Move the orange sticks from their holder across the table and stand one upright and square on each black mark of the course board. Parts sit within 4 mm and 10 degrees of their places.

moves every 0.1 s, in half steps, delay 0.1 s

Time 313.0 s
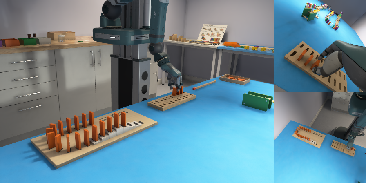C518 R551596547509599506569498427016t515525624i516569626m506544574e521456564

hold
Rt500504500i500495500
hold
Rt500504500i500495500
Rt500504500i500495500
Ri500494500
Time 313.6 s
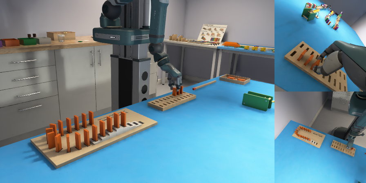C518 R551596547509599506569498427010t515529624i516564626m506544574e521456564

Rt500501500i500497499
Rt500503499i500496498m500500497
hold
Rt501507499i501495499m500500497
Rt500506499m500500497
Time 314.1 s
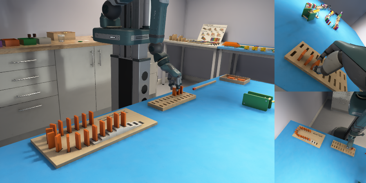C518 R551596547509599506569498427010t515528624i515562625m507544572e521456564

hold
R498498501
R498486501
R500470500
R500448500
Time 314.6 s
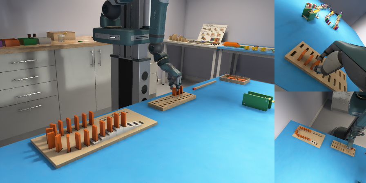C518 R551593547509599506569498427009t515529624i516562626m507544569e519453565

R500434500
R500428500
R500432500
R507446496
R513464490
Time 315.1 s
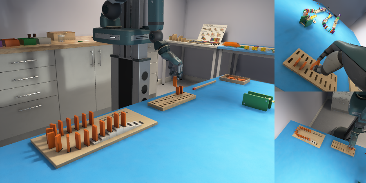C518 R551577547509599506569498427009t515529624i516562626m507544569e510438573

R525482480
R536494471
R544500465
R546500463
R539498468
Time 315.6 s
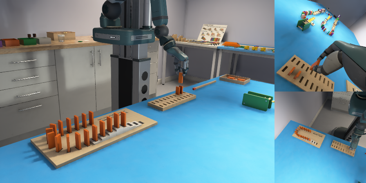C518 R561574539509599506569499427009t515529624i516562626m507544569e511439572

R530500475
R515500486
R505500497
hold
hold
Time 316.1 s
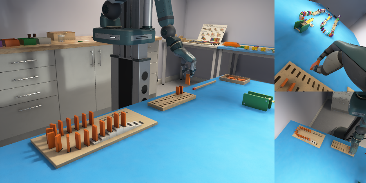C518 R565574536509599506569499428009t515529624i516562626m507544569e512440571

hold
hold
B502500501
B508500501
B517500500
B527500499
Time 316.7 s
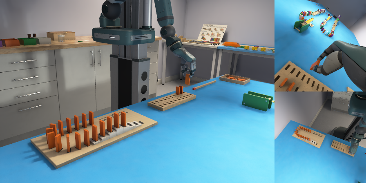C518 R562574533509599506569498428009t515529624i516562626m507544569e510440569

B537500499
B545500500
B552500500
B558500500
B563500500
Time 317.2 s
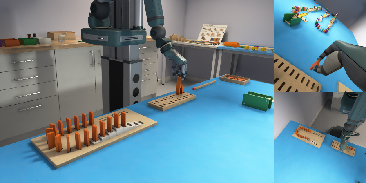C518 R547574515509599506569498428009t515529624i516562626m507544569e494440550

B567500500
B570500500
B571500500
B571500500
B570500500
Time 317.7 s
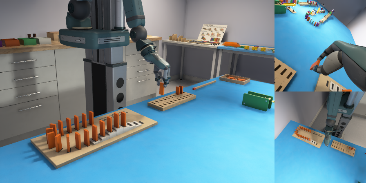C518 R520574485509599506569498428009t515529624i516562626m507544569e470440523

B568500500
B564500499
B559500499
B552500500
B545500500
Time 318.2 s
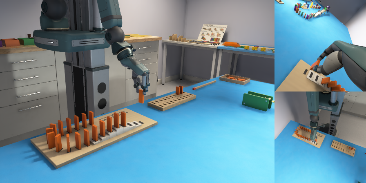C518 R500574461509599506569499428009t515529624i516562626m507544569e448440498

B537500500
B528500500
Rt501505499i500495499m500500499 B519500500
B509500500
hold
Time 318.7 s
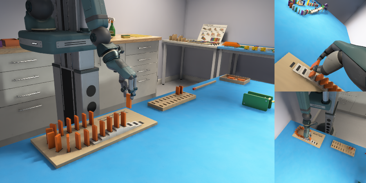C518 R492574453509599506569499427009t515529625i515562626m507544568e440440488

hold
hold
hold
hold
hold
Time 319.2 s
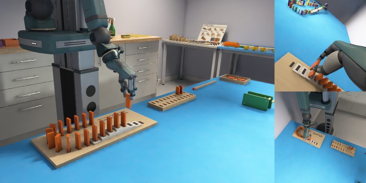C518 R493574453509599506569498427009t515529625i515562626m507544568e440440488

R505518504
R508538505
R507562503499500498500
R502576503
R499564503500500500500
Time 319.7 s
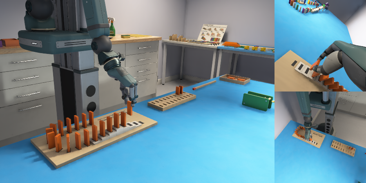C518 R494586454510599506569498428009t515529625i515562626m507544568e446450485

R498540501
R500520500
R498510501
R500504500
hold
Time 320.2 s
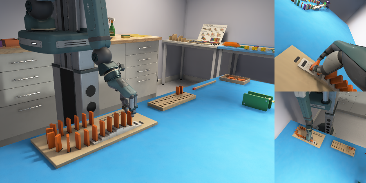C518 R494592454509599507569498428009t515529625i515562626m507544568e448455483

hold
Rt500504499i500496499
Rt500501500i500499500
Rt500499500i500501500
Rt500497500i500503500
Rt500495500i500505500
Rt500494500i500507500m500500502
Rt500498500i500505500
Ri500502500m500500502
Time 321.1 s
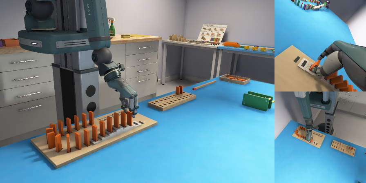C518 R494592454509599507569498428019t515523625i515570626m507544570e448455483

Rm500500502
Rm500500502
R500498500m500500502
R500486500m499500502
R498472501
R491466505m500500502
R486472511m500500501
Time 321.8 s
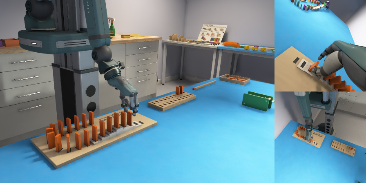C518 R493587454509599507569498428018t515524625i515570626m506544574e446451484

R475482517i500499499
R463494524
R453500530
R451500531498500501500
R456500528
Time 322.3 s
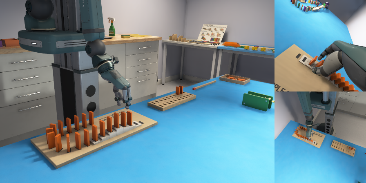C518 R483585460509599506569498428017t515524625i516569625m506544574e444447485

R467500522
R484500512
R495500503
hold
hold
hold
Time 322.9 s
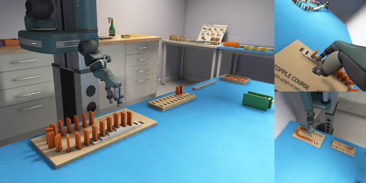C518 R479585463509599506569498428017t515524625i516569625m506544574e443446485

B496500500
B488500500
B478500500
R502500503 B469500500
B460500500
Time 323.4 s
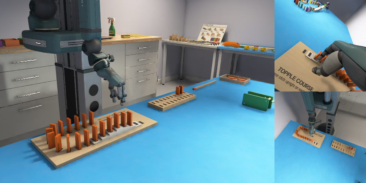C518 R484585469509599506569498428017t515524625i516569625m506544574e449446492

B453500500
B446500500
B440500499
B435500499
B432500500
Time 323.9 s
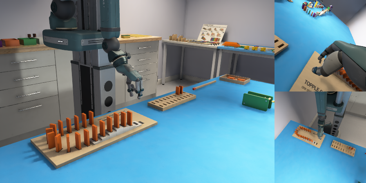C518 R503585491509599506569498428017t515524625i516569625m506544574e468446513

B430500500
B428500500
B428500499
B429500499
B431500500
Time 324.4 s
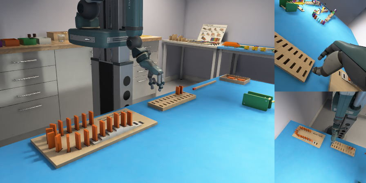C518 R528585519509599506569498427017t515524625i516569625m506544574e492446542

B435500500
B440500500
B446500500
B452500500
B460500499
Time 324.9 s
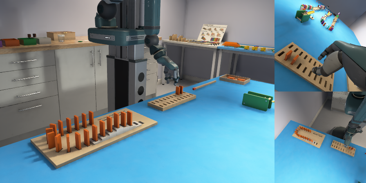C518 R548585542509599506569498427017t515524625i516569625m506544574e513446564

B468500499
B477500500
B487500500
hold
hold
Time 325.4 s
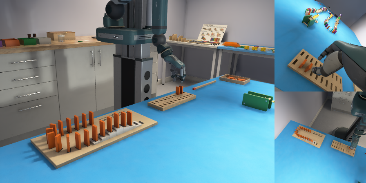C518 R555585550509599506569498427017t515524625i516569625m506544574e520446572

hold
hold
R505500509502500499500
R507504512
R505526509
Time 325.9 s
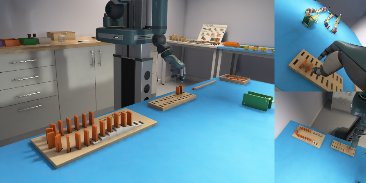C518 R556586551509599506569498427017t515524625i516569625m506544574e520446573

R505548504
R501550502
R500536500500500500500
R500520500
R500510500
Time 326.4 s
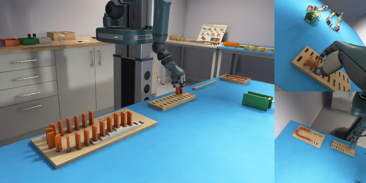C518 R556595552509599507569499427017t515524625i516569625m506544574e525456569

hold
hold
R498500501t500506500i500496500
hold
Rt500506500
Rt500505500i500496500
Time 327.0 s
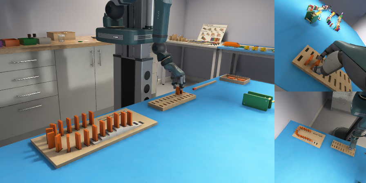C518 R556596552509599507569498427010t515529625i516566625m506544574e525456569

Rt500505500i500496500
Rt500502499i500499500
Rt500504498i500497499m500500498
Rm500500497
Rt500506499i500494499m500500497
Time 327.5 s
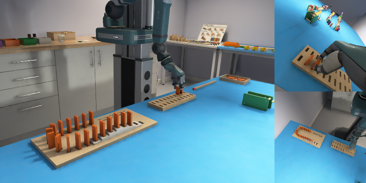C518 R556596552509599507569498427008t515531624i515565625m506544573e525456569

Rm500500497
hold
R500498500
R500486500
R500470500
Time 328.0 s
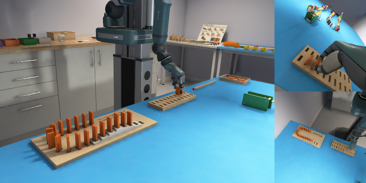C518 R556595552509599507569499427008t515531625i515564626m506544570e525455570

R500452500m500500498
R500440500
R500436500
R500438500
R507450496
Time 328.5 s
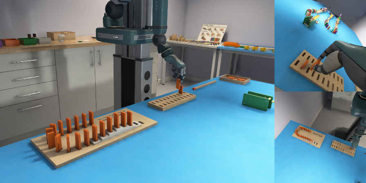C518 R556580551510599507569498427008t515531625i515564626m506544568e517442575

R514466489
R525482480
R537494473
R547500465
R549500461
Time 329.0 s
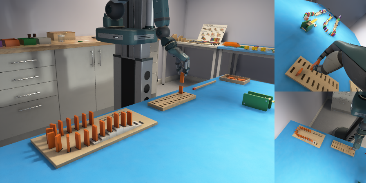C518 R563575547509599507569499428008t515531625i515564626m506544568e516440577

R542498466
R530500475
R516500488
hold
hold
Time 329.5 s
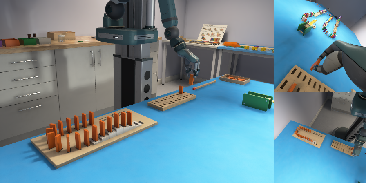C518 R571575540509599507569499428008t515531625i515564626m506544568e518442575

hold
B502500500
B508500500
B518500500
B528500500
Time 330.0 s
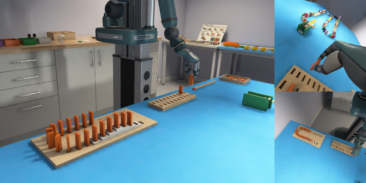C518 R568575537509599507569498428008t515531625i515564626m506544568e515442573

B537500500
B545500500
B553500500
B559500500
B564500500
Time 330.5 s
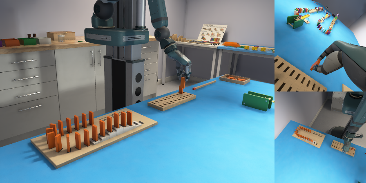C518 R552575519509599507569498428008t515531625i515564626m506544568e499442554

B567500500
B570500500
B571500500
B571500500
B570500500
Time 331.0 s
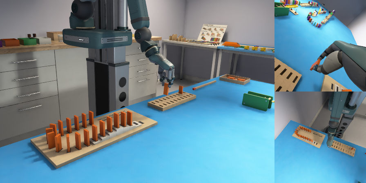C518 R528575492509599507569499428008t515531625i515564626m506544568e475442527

B567500500
B562500500
B556500500
B549500500
B542500500
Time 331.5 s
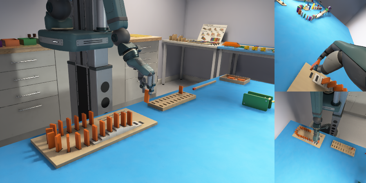C518 R507575468510599507569499428008t515531625i515564626m506544568e454442503

B534500500
B524500500
B514500500
hold
hold
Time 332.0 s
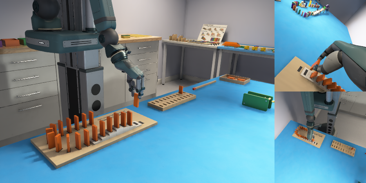C518 R500575460510599507569499428008t515531625i515564626m506544568e446442495

hold
hold
R496516498498500497500
R495538499497502495500
R496566500498502497500
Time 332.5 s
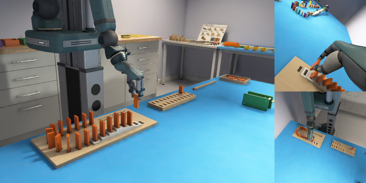C518 R499579460511599506568496427008t515531625i515564626m506544568e448445493

R497578499
R500564500
R500540500
R498520501
R498510501
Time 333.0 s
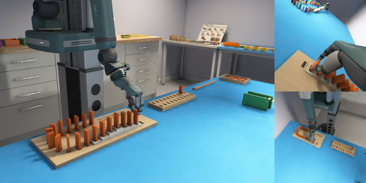C518 R499593460512599505568496427008t515531625i515564626m506544568e454457488

R500504500
hold
hold
Rt500502499i501497499
Rt501500500i500499500
Rt500498500i500502500
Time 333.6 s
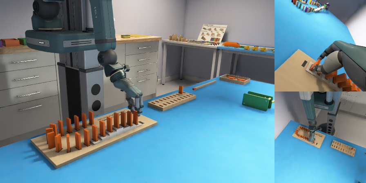C518 R499593460512599505568496427009t515530625i515565626m506544568e454457488

Rt500496500i500505500
Rt500493500i500507500m500500502
Ri500504500m500499503
Rt500497500i500501500m500499504
Ri500499500m500499503
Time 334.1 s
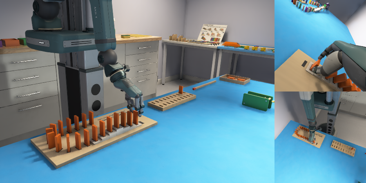C518 R499593460512599505568496427018t515524625i515571626m506543571e454457488

R500492500m500500502
R500478500t500501500m500501502
R498468504
R493468511
R487478522502500499500m500500501
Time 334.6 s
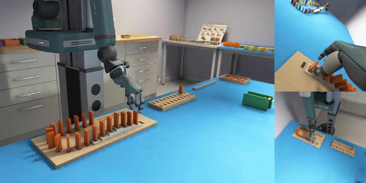C518 R499588461512599505568496427017t515524625i515570626m506544573e452452490

R481490535
R474498546504498500500
R469500553
R470500551504500500500
R476500542504500500500
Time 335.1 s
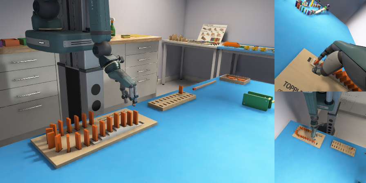C518 R491587473513599509569498427017t515525625i515570626m506543574e452449494

R487500529
hold
hold
R500500500
hold
B498500500
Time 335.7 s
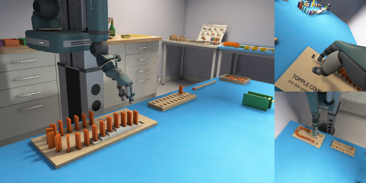C518 R490587475513599510569498427017t515525625i515570626m506543574e452448495

B492500500
B482500500
B472500499
R502500503 B463500499
B454500499
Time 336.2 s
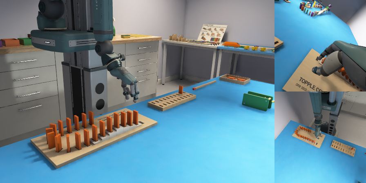C518 R499587485513599510569498427017t515525625i515570626m506543574e460448503

B447500499
B441500499
B436500498
B432500498
B429500498
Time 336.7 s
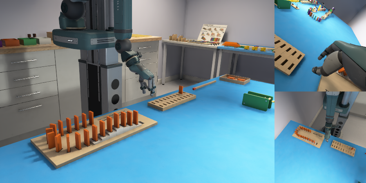C518 R520587510513599510568498427017t515525625i515570626m506543574e480448526

B429500499
B429500498
B431500498
B434500498
B439500499
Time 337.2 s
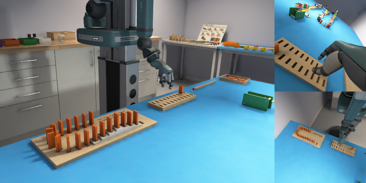C518 R542587534513599509568498427017t515525625i515570626m506543574e505448553

B445500499
B452500499
B459500499
B468500499
B478500499
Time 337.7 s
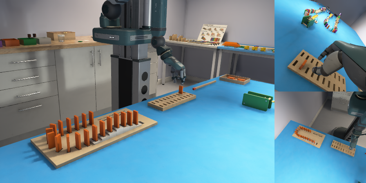C518 R558587551513599509568498426017t515525625i515570626m506543574e521448571

B488500500
hold
hold
hold
hold
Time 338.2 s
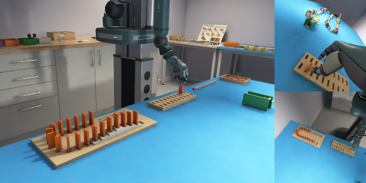C518 R560587553513599509568498426017t515525625i515570626m506543574e523448573

R502500503500500500500
R502500508
R505500513502498499500
R507502516
R506520510500498500500
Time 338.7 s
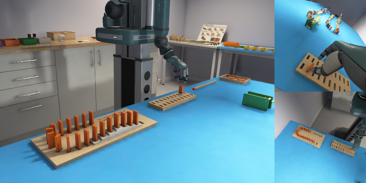C518 R561587556513599510568499427017t515525625i515570626m506543574e524448574

R502538503
R501540502
R501532502
R498520501
R498510501
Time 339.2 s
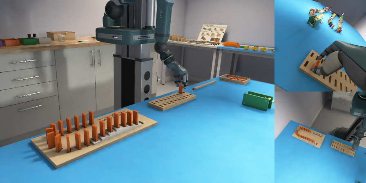C518 R561595556513599510569499428017t515525625i515570626m506543574e528456572

R500504500
hold
R500500500
Rt500506500i500494500
hold
Rt500506500i500493500
